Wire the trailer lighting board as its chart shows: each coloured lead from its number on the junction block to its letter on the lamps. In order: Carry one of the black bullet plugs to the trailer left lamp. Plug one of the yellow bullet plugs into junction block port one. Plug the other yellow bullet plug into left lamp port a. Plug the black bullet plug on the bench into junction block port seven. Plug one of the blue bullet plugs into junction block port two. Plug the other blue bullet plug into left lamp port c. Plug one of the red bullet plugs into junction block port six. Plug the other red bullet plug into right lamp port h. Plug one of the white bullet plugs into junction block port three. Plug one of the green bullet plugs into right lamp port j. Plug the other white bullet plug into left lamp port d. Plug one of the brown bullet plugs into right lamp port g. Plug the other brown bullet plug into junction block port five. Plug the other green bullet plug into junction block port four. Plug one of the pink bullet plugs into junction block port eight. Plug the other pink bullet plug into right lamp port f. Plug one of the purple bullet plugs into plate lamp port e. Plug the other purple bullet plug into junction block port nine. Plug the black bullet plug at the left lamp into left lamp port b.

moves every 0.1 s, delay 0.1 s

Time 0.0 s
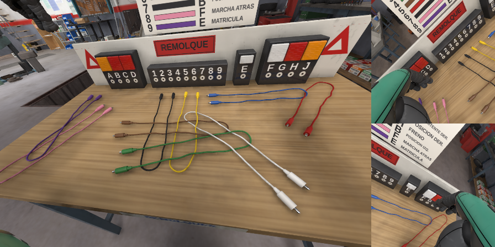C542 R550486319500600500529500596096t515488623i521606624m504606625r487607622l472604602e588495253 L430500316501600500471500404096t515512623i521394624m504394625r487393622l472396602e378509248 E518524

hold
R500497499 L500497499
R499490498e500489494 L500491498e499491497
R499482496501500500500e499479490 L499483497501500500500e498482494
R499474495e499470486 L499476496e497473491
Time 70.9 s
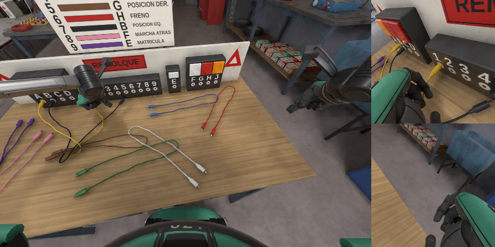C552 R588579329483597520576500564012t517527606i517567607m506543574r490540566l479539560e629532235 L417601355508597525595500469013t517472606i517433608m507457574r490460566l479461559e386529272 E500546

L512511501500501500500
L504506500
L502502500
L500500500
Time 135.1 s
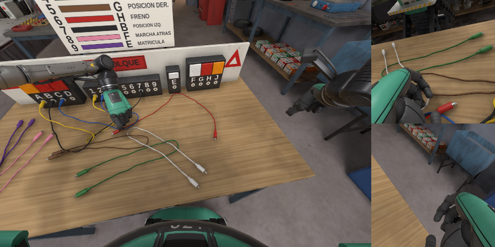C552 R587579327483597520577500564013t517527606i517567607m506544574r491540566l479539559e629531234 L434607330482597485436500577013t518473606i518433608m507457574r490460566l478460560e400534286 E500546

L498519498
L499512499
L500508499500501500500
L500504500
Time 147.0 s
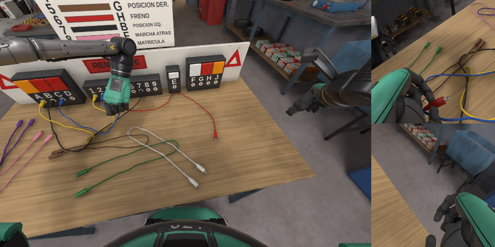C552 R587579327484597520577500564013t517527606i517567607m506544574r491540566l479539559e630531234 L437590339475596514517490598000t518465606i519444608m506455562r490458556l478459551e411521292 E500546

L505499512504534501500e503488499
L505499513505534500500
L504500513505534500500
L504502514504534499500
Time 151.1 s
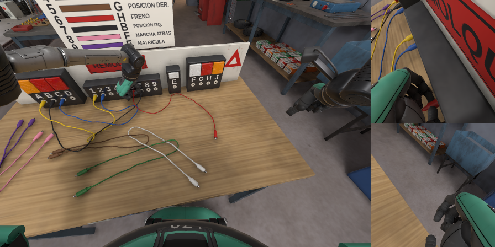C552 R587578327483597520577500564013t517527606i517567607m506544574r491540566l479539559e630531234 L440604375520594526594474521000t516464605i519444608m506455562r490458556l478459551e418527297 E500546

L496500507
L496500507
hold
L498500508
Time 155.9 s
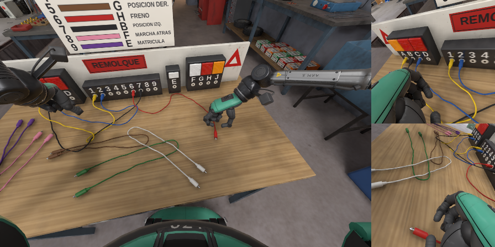C552 R531604326497597474401500510013t517527606i517567607m506544574r491540566l479539559e608526281 L413577327517596520577500436014t517473606i517433608m506456574r490460566l478461559e373534232 E500546

R499527497500497500500
R499530496500497500500
R500521498
R500513499
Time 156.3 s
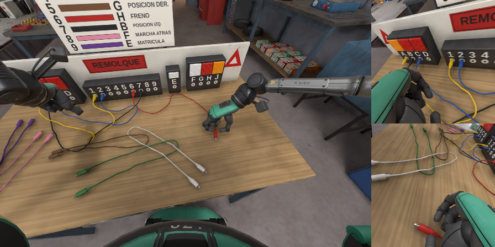C552 R531612325498597474400500507013t517527606i517567607m506544574r491540566l479539559e606530283 L413577327517596520577500436014t517473606i517433608m506456574r490460566l478461559e373534232 E500546

R500508499
hold
hold
hold
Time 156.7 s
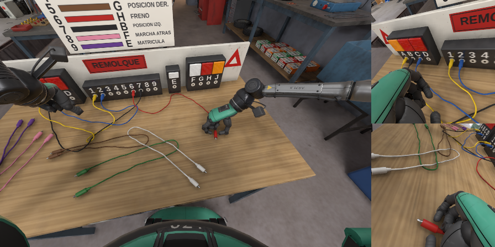C552 R531615325498597474400500507013t517527606i517567607m506544574r491540566l479539559e606531284 L413577327517596520577500436014t517473606i517433608m506456574r490460566l478461559e373534232 E500546

R500501499t500505500i500495500
R500500499
hold
Ri500495500
hold
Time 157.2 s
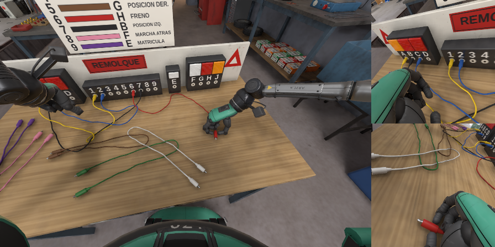C552 R531615324498597474400500507006t517532606i518562608m506544574r491540566l479539559e606531283 L413577327517596520577500436014t517473606i517433608m506456574r490460566l478461559e373534232 E500546

R500499500t500501500i501495500
R500498500t500502500i501495500
R500495501t500503500i500495500
R500492501t500503499i500497498
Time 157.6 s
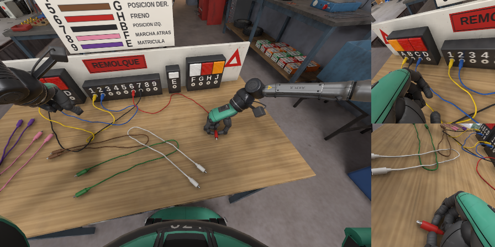C552 R531615324498597474400500507003t517533606i519558608m506544574r491540566l479539559e606531283 L413577327517596520577500436014t517473606i517433608m506456574r490460566l478461559e373534232 E500546

R500488502t502511494i502490493m500500497r500501498l500501498
R500483502t503519488i504483487r500500497l500500497
R500479503t503520488i504482487m500500497e501487498
R500477503t502520488i504481488m500500497r499500497l501500498
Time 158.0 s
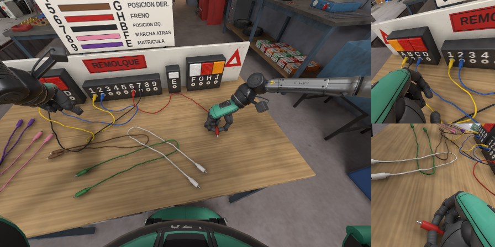C552 R531609325498597474400500507000t518535605i519556607m507544571r491540564l479539557e607529283 L413577327517596520577500436014t517473606i517433608m506456574r490460566l478461559e373534232 E500546

R500479502m500500497r499500497l501501498
R500486501m500500497l501501498
Rt503520488i504481487m500500497r500500497l500500498
hold
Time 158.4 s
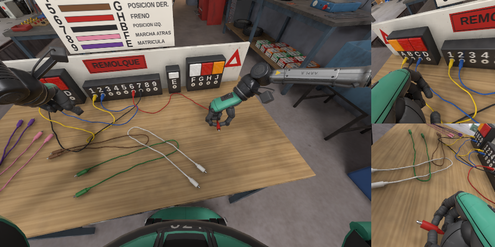C552 R531602326498597474400500507000t518535606i519556608m507544568r490540560l479540555e607525282 L413577327517596520577500436014t517473606i517433608m506456574r490460566l478461559e373534232 E500546

Rm500500497r500501497l500500498
hold
Rt503520487m500500497r500501498l500501498
B501500500
B506500500
Rm500501499r500501499l500501499 B515501501
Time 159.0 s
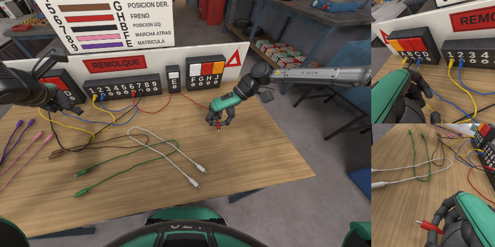C552 R531602326498597474400500507000t518535606i519556607m507544563r490541557l478541552e607525283 L413577327517596520577500436014t517473606i517433608m506456574r490460566l478461559e373534233 E500546

B523502501
B525503501
Rr499502499 B520502501
B511501501
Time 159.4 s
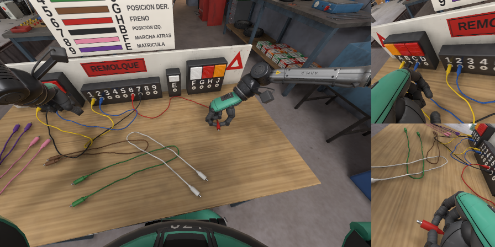C553 R531603326498597474400500507000t518535606i519556607m507545563r490542556l478541551e607525282 L413578327517597520577500436014t517473606i517433608m506456574r490460566l478461559e372534232 E500546

hold
L501496494
hold
hold
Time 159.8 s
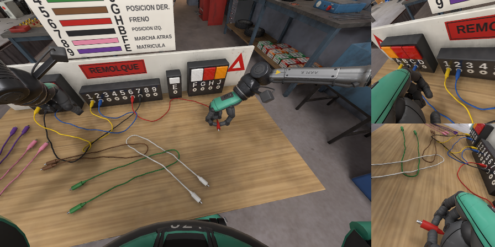C552 R531602326498597474400500507000t518535606i519556607m507545563r489543556l478542551e607525283 L413577327517596520577500436014t517473606i517433608m506456574r490460566l478461559e372534233 E500546

hold
hold
hold
hold
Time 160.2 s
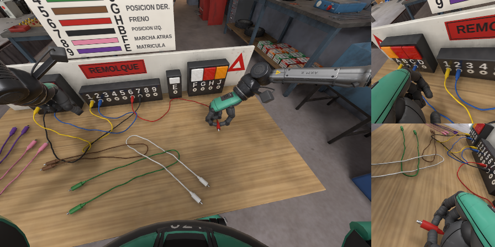C552 R531603326498597474400500507000t518536606i519556607m507545563r489543556l478542551e607525281 L413577327517596520577500436014t517473606i517433608m506456574r490460566l478461559e373534232 E500546

hold
hold
R500498501500493500500
R500496502500485500500
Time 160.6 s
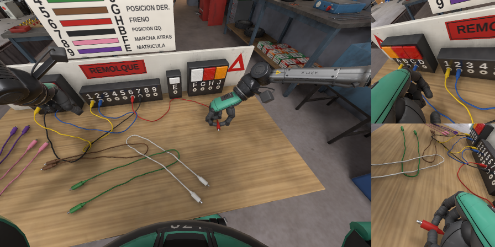C552 R531603326498597474400500507000t518535606i519556607m507545563r489543556l478542551e607525282 L413577327517596520577500436014t517473606i517433608m506456574r490460566l478461559e373534232 E500546

R499495504500476500500
R499496505499470500500
R498497505499466500500
R499497505499465499500
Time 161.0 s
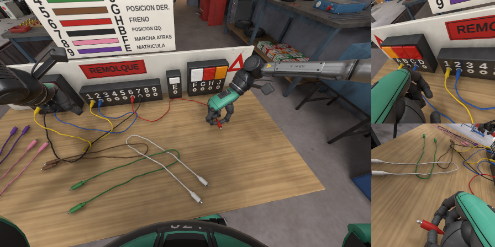C552 R531601327505597474402500478000t518536606i519556607m507545563r489543556l478542551e600526288 L413577327517596520577500436014t517473606i517433608m506456574r490460566l478461559e372534232 E500546

R499497505499464499500
R499497504499464499500
R499498504499465499500
R500499505500465499500
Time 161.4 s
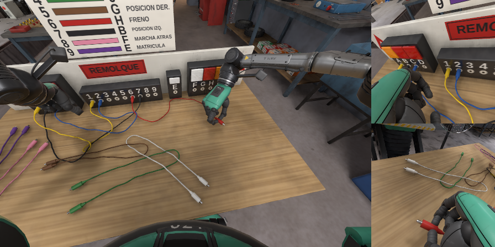C552 R531600329517596479424499434000t518536605i519556607m507545563r489543556l478542551e586528296 L413577327517596520577500436014t517473606i517433608m506456574r490460566l478461559e373534232 E500546

R500499505500465499500
R500499504500465498500
R500499504500465498500e470495507
R500499505500465498500
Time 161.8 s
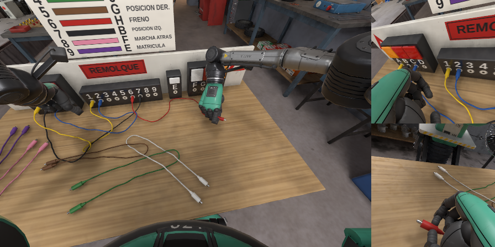C552 R532600332526596489463499407000t518536605i519556608m507545563r489543556l478542551e574529301 L413577327517596520577500436014t517473606i517433608m506456574r490460566l478461559e373534232 E500546

R500499505501465499500
R501499505501465499500
R502499505501464499500
R502499505500465498500
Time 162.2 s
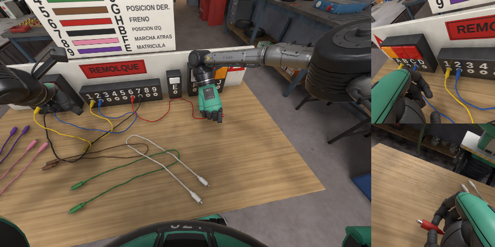C552 R532599335529596505517500402000t518536605i519556608m507545563r489543556l478542551e564526302 L413577327517596520577500436014t517473606i517433608m506456574r490460566l478461559e373534232 E500546

R502499506500465498500
R501499506501465499500
R501499506501465499500
R502499506501465499500e504484497
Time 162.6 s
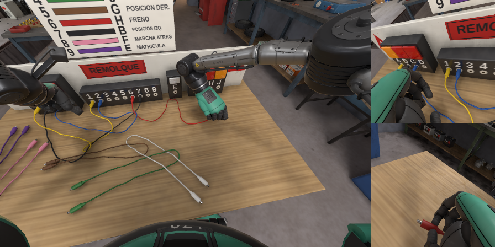C552 R532599338524595519562500421000t518536605i519556608m507545563r489543556l478542551e564522302 L413577327517596520577500436014t517473606i517433608m506456574r490460566l478461559e373534232 E500546

R503499507501465499500e506482496
R503499508501465500500
R503499510501466500500
R504499511501466500500
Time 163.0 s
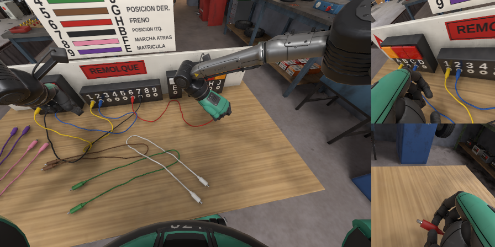C552 R533599342513595530592500460000t518536605i519556608m507545563r489543556l478542551e567516300 L413578327517596520577500436014t517473606i517433608m506456574r490460566l478461559e373534232 E500546

R504499513501465500500
R504500518501466500500
R505501531501474500500
R506502543501484500500
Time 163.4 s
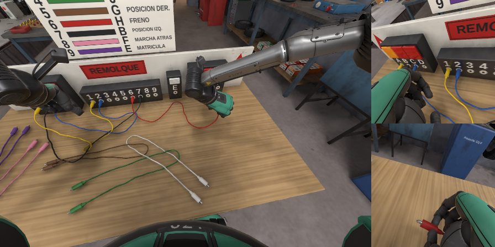C552 R533599347499594533600500501000t518536605i519556608m507545563r489543556l478542551e573512298 L413578327517596520577500436014t517473606i517433608m506456574r490460566l478461559e373534232 E500546

R505503545501493500500
R503504538
R501505526
R500504516
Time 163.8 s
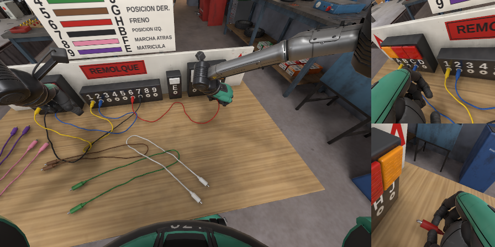C552 R535601363495594533599500516000t518536605i519556608m507545563r489543556l478542551e572515299 L413578327517596520577500436014t517473606i517433608m506456574r490460566l478461559e373534232 E500546

hold
R500500502
R500500500
hold
hold
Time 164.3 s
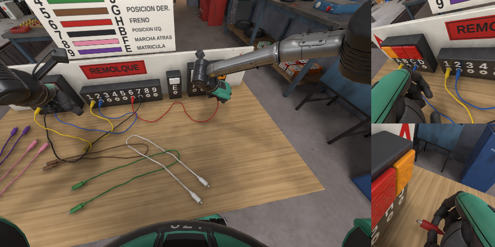C552 R535602367495594534599500515000t518536605i519556608m507545563r489543556l478542551e570517300 L413578327517596520577500436014t517473606i517433608m506456574r490460566l478461559e373534232 E500546

hold
hold
R500500499
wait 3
R499503507497500500500
R497507514494499499500
R495510519492499499500e486522506
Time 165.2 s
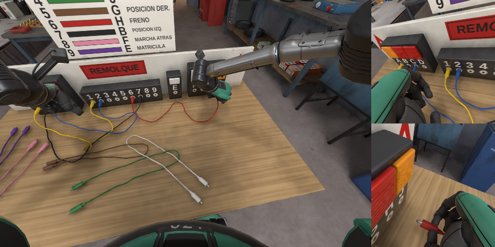C552 R535602368495594533599500515000t518536605i519556608m507545563r489543556l478542551e569517300 L413578327517596520577500436014t517473606i517433608m506456574r490460566l478461559e373534232 E500546

R495509520492499499500e486527506
R497507518493499499500e487526505
R497504514496499499500e488516502
R498502509e493512501
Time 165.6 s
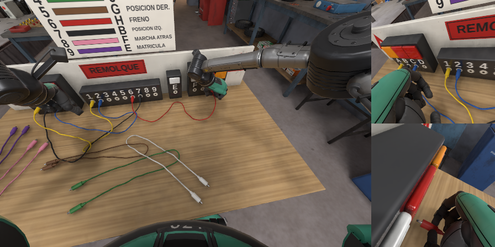C552 R533606375496597522599500517000t518536605i519556608m507545563r489543556l478542551e564526302 L413577327517596520577500436014t517473606i517433608m506456574r490460566l478461559e373534232 E500546

R498500507500500500500e496508500
R499499506
R499500506
R499500506
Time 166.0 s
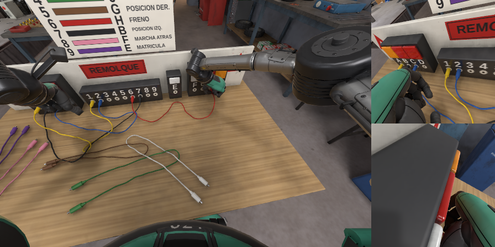C552 R533606378496598520599500517000t518536605i519556608m507545563r489543556l478542551e561530303 L413577327517596520577500436014t517473606i517433608m506456574r490460566l478461559e373534232 E500546

R499500506
R499499505
R499499504
hold
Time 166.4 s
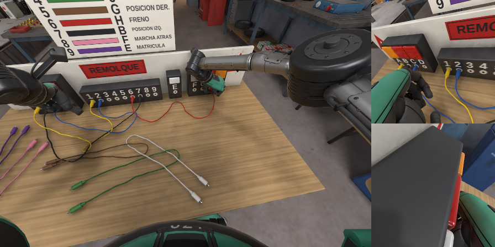C552 R532606380497598520599500517000t517536605i519556608m507545563r489543556l478542551e559531303 L413577327517596520577500436014t517473606i517433608m506456574r490460566l478461559e373534232 E500546

hold
R499500506
R499500508
R499500509
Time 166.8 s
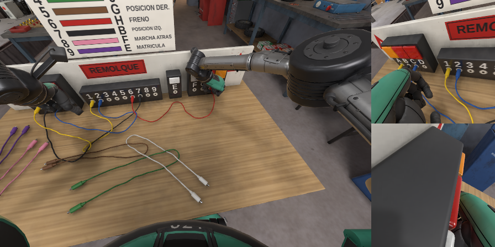C552 R532606380497598520599500517000t517536605i519556608m507545563r489543556l478542551e559531303 L413577327517596520577500436014t517473606i517433608m506456574r490460566l478461559e372534232 E500546

R499500508
R500500507
R499500507
R497500507
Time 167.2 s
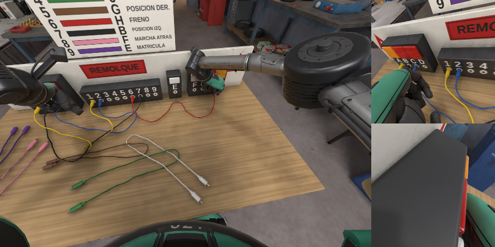C552 R532606382497598521599500517000t516536605i519556608m507545563r489543556l478542551e557532304 L413577327517596520577500436014t517473606i517433608m506456574r490460566l478461559e372534233 E500546

R496500507t505519489i505480486
R496500508
hold
R497500508
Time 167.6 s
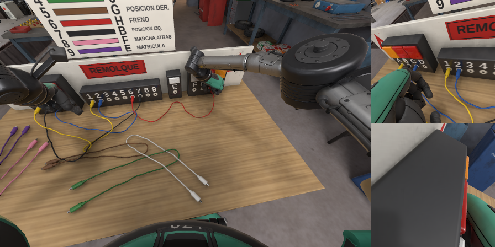C552 R532606382497598521599500516000t516536605i519557608m507545563r489543556l478542551e556533304 L413577327517596520577500436014t517473606i517433608m506456574r490460566l478461559e372534233 E500546

R498500508
hold
R498500508
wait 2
R499500504 L505502508500507500500
R500500500t504515492i504484490 L513503512500515500500
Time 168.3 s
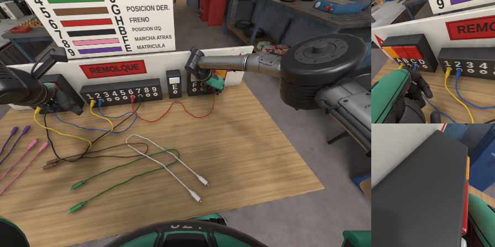C552 R532606383497598521599500516000t515536605i519557608m507545563r489543556l478542551e556532304 L413577327517596520577500436014t517473606i517433608m506456574r490460566l478461559e372534233 E500546

R499500500t501505497i501494497 L526505510499525500500
R499500500t499500500i500501500 L537506504499533500500
R499499500t499499500 L545506497500538499500
R500497499t500498500i500501499 L549505493500539499500
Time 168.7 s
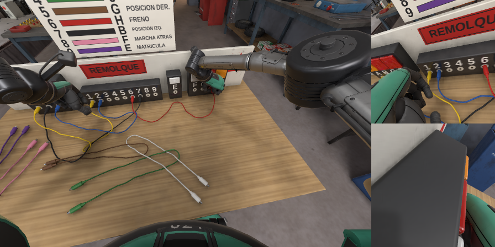C552 R532606381497598521599500517001t515535605i518558608m507545563r489543556l478542551e558531303 L425579329522597512548500412014t517473606i517433608m506456574r490460566l478461559e373533234 E500546

R500491496t500497501i500501500 L553506490500539499500
R501484493t500496500i500503499 L557506488500538499500
R505480487500499500500t500497500 L560507485500536499500
R511479480500497500500t501499500i500503500m500499504r500498504l500499503 L562507483500534499500
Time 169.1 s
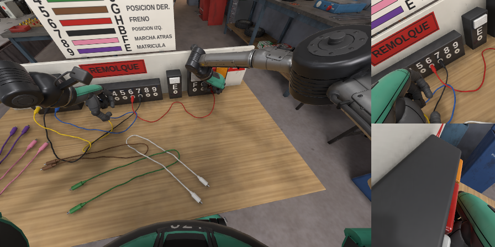C552 R532603380496598521599500517005t515532606i518560608m507545563r489543556l478542551e560529302 L443581325526597500504499400014t517473606i517433608m506456574r490460566l478461559e373531238 E500546

R522477470500494500500t501496500i499505500m500499506r500499503 L563507482500531499500
R532475462501490500500r500498507l501498506 L563507481500527499500
R541476458501487501500t501497501m500500506r500500504 L562508480500521499500e518482546
R544479457500486501500t501499501m500500506r500500504l500500503 L562508479500516499500e523482549
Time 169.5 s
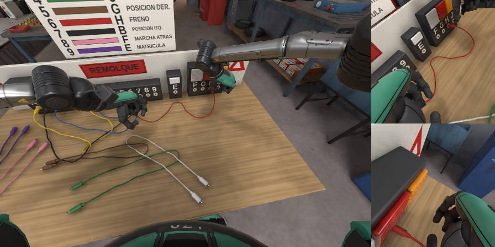C552 R541592367494597522596500527012t516528606i517566608m507544568r490541561l478540556e584516295 L471585317523597489459499409014t517473606i517433608m506456574r490460566l478461559e379524257 E500546

R547482458500486500500r500500502l500500502 L561508478501510499500e531484550
R547486458500485500500r500500502 L560510477500506499500e535492550
R547486459501485501500e563506441 L560509477
R548487459501485501500r500500501l501500501e560521433 L560509476
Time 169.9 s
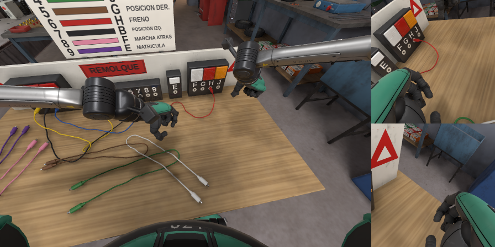C552 R559586351489597521589500546013t517527607i517566608m507544574r490541564l478539558e610513276 L494588309522597486447499415014t517473606i517433608m506456574r490460566l478461559e392520278 E500546

R548489459500486501500r500499501e555535425 L559510474
R548489461500487500500l501500501e544539421 L558510473
R541492467500490500500r500499501 L557512471501500499500
R532494475500493500500 L553512471
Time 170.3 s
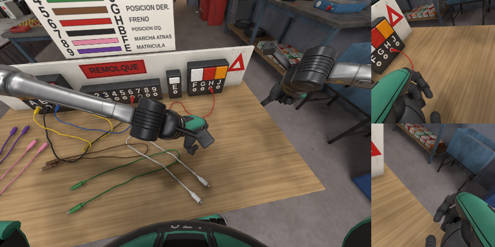C552 R578581335484597520579500562013t517527607i517566608m507544574r490541565l479539559e627527246 L518593298522597485447499415014t517473606i517433608m506456574r490460566l478461559e415523295 E500546

R520496484 L543512473
R513498490500499500500 L531511477
R506499495 L518509483
L509507488
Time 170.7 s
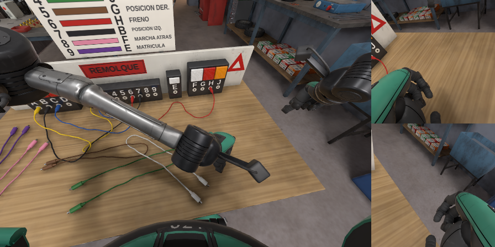C552 R586579329483596520576500565013t517527607i517566608m507544574r490540566l479539559e629533236 L534597288522596486447500415014t517473606i517433608m506456574r490460566l478461559e432530301 E500546

L503503494
L500501497
hold
hold
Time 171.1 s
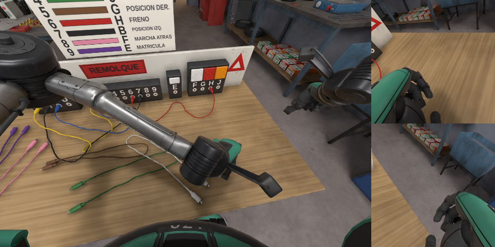C552 R586579329483597520576500565013t517527607i517566608m507544574r490540566l479539559e629533236 L535599286522596486447500415014t517473606i517433608m506456574r490460566l478461559e434531301 E500546

hold
B499503500
B494511500
B488522499
B483532498
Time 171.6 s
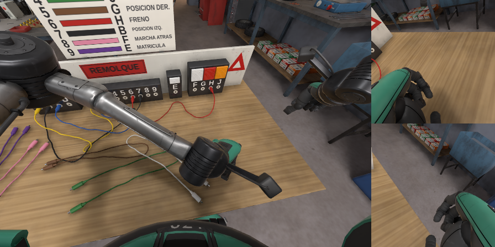C552 R586580328482597519576501565013t517527607i517566608m507544574r490540566l479539559e628533235 L535599285522597486447500415014t517473606i517433608m506456574r490460566l478461559e432531301 E500546

B480539498
B477543498
B477542498
B480537498
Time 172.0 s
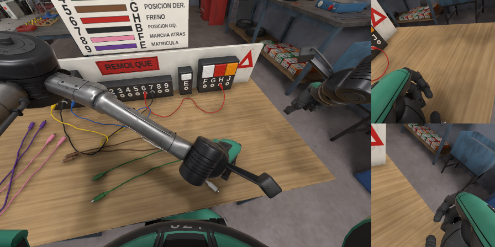C552 R586579329483597520576500565013t517527607i517566608m507544574r490540566l479539559e630533236 L535599286522596486447500415014t517473606i517433608m506456574r490460566l478461559e434531301 E500546

B485528498
B491518499
hold
hold
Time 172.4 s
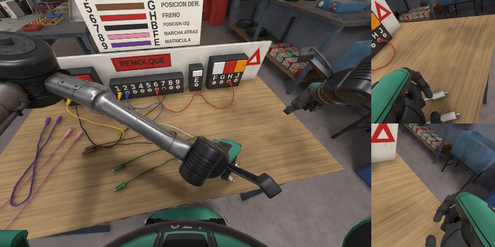C552 R586579329483597520576500565013t517527607i517566608m507544574r490540566l479539559e630533236 L536599286523596486447500415014t517473606i517433608m506456574r490460566l478461559e434531302 E500546

hold
hold
hold
hold
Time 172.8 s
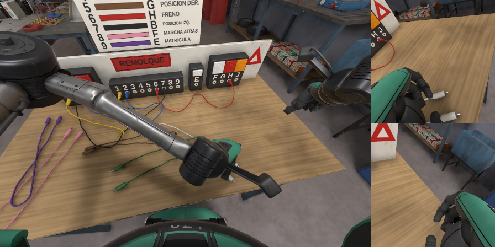C552 R586579329483597519576501565013t517527607i517566608m507544574r490540566l479539559e629533236 L535599286522596486447500415014t517473606i517433608m506456574r490460566l478461559e433531301 E500546

hold
hold
L501508498500506500500
L500516496500512500500
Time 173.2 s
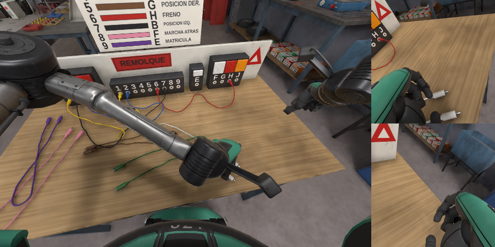C552 R586579329483597520576501565013t517527607i517566608m507544574r490540566l479539559e629533236 L535599286522596486447500415014t517473606i517433608m506456574r490460566l478461559e433531301 E500546

L499524495500513500500
L499528496500511500500
L500526497
L501520498
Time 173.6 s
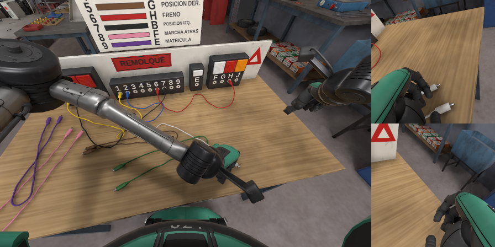C552 R586579329483597520576500565013t517527607i517566608m507544574r490540566l479539559e630533236 L535607284520597483434500425014t517473606i517433608m506456574r490460566l478461559e433534301 E500546

L501512499
L500508499500500500500
hold
hold
